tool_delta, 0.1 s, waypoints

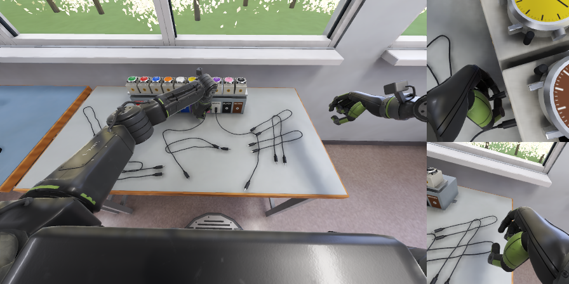R 416 367 367, -40 90 15, 19 -8 98, 13, tips 18 27 106, 17 66 108, 6 44 74, -10 40 66, -22 39 59. L -38 526 553, 42 82 38, 87 -49 9, 0, tips 16 -35 106, 18 -56 109, 6 -45 63, -10 -43 56, -22 -42 51. Base. Head 1 56. Camera 559, 0 82 57, 100 0 0

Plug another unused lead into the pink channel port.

R500501501500500501501t499500500i500501500m500500500r500501500l500500499 L506500502501501498499t506475482i507526478m500501500r500500500l501500501 B500500500 E500498
